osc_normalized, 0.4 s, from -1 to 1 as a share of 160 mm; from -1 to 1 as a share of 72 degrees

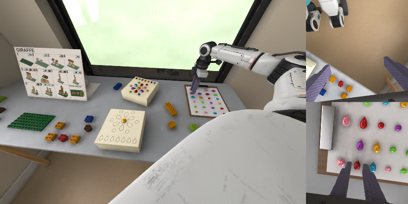R 397 -587 34, 0 0 -100, -73 69 0, 27. L 344 290 298, 0 0 -100, 0 100 0, 128. Base. Head -37 46. Camera 134 -49 472, 55 -42 -72, -61 -80 0

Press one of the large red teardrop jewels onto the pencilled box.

[0.004, 0.001, -0.078, 0.000, 0.000, 0.000, 0.58, 0.000, 0.000, 0.000, 0.000, 0.000, 0.000, -1.00, 0.000, 0.000, 0.000, 0.000, 0.000]
